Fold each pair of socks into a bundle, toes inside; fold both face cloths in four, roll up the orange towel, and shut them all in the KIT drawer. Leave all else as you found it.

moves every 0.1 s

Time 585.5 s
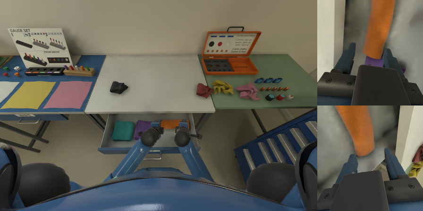C556 R541682333524573564500434575060e563650225 L501682333524573564501565424061e437652235 E500556

R500493500 L498494500499500501500
R500488500498499501500 L497489500498500501500
R501484500497499501500 L495484500497499501500
R502479500497499502500 L492478500496498502500
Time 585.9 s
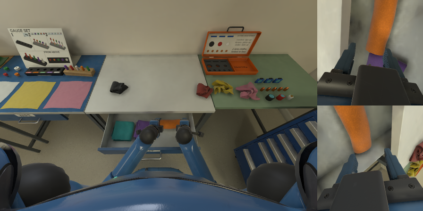C556 R541677333522576562500437578060e561651226 L499677333522576561500563422061e439652236 E500556

R502475500496498502500 L489475500496498503500
R504474500495498502500 L485475500495498503500
R506476501494498503500 L482476501495498503500
R508480504495498503500 L479480504495498503500
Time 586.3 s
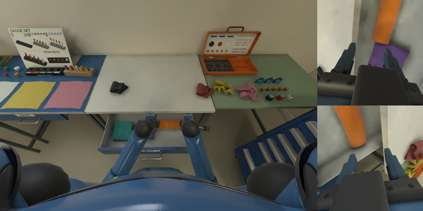C556 R543666334516581556500443582060e558652231 L492666334517581556500557418061e442653240 E500556

R510484508497498502503 L477484507496498503500
R513486511497499502500 L474486511497498503500
R515487515497499503500 L470487515497498503503
R517488519497499503500 L468489519496498502500
